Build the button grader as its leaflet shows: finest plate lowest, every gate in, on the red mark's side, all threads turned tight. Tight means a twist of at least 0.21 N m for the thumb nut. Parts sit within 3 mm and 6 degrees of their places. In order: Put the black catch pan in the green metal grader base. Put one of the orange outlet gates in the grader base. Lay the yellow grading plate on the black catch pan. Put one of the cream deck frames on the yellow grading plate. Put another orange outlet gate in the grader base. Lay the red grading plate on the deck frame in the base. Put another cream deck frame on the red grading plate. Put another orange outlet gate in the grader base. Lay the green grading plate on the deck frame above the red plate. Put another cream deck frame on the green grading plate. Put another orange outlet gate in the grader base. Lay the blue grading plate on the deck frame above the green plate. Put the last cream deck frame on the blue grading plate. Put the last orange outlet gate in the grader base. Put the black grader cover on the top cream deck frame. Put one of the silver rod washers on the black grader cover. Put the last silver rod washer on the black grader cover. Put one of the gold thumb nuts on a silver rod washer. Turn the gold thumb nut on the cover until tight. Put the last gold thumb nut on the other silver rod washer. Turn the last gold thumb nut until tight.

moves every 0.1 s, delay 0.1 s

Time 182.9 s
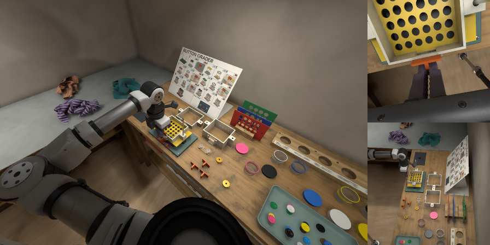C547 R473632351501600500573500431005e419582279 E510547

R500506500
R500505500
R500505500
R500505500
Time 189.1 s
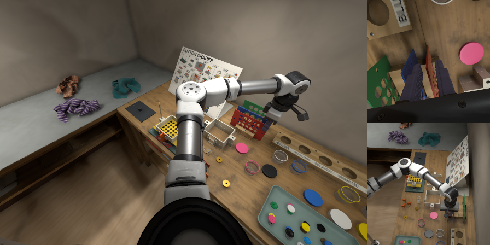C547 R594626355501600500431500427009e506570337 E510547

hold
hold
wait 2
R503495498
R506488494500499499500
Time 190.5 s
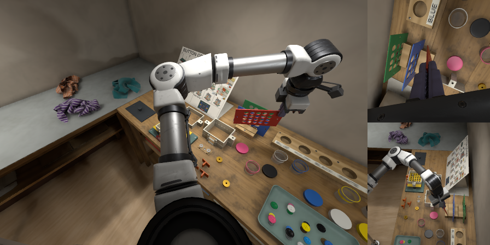C547 R587591346525594523495525403003e484553332 E510547

R440493509501465476500e417518476
R437497510500466474500e417528468
R436498510499468473500e420539460
R436498510498469472500e426547452
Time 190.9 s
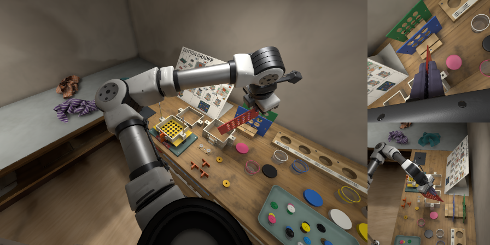C547 R561588349543581541549517415003e450565319 E510547

R436497510496471471500
R436497509494473469500
R436497510493475467500
R435497510493476466500
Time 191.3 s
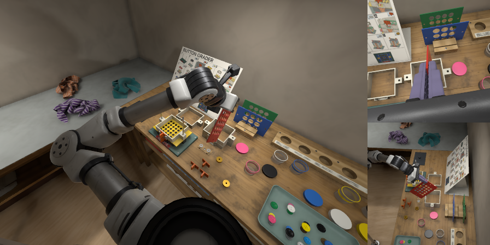C547 R534587353556562555579481441003e426591293 E510547

R435496509492478466500
R435496509490481465500
R435496509489484463500
R435496509489486462500
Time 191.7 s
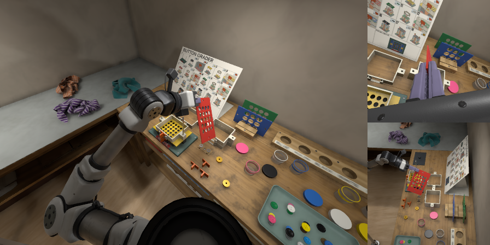C547 R507585357565538566569435469003e425620265 E510547

R435496508489488462500
R437498508488490462500
R449511507487492461500
R465524505488494463500
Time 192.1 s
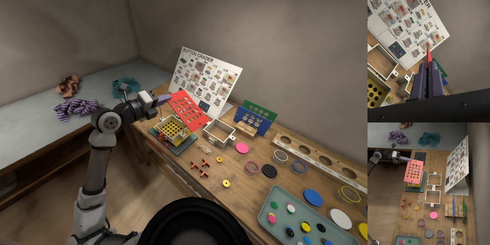C547 R481585360569511572525404491003e436640252 E510547

R483529503492497474500
R495526501496499488500
R500519500498500496500
R500512500499500498500
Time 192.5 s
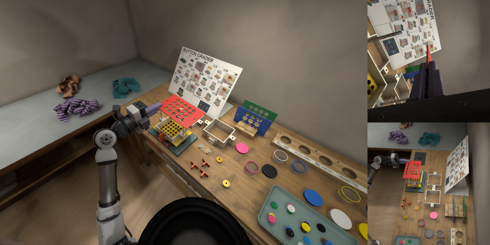C547 R476595360568499573501400498003e448651248 E510547

R500506500
hold
hold
hold
R496501504
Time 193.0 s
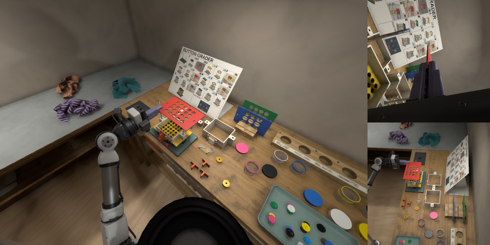C547 R476597360568499573500400499003e451653247 E510547

R491502509
R484503516
R479503520
R480505518
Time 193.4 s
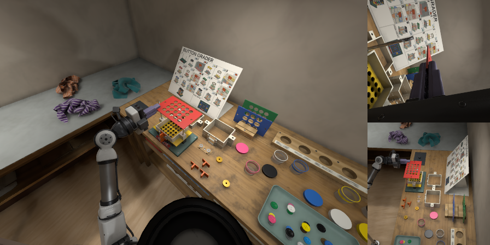C547 R471598365568499573500400499003e447650251 E510547

R485506513
R492506508
R495504505
hold
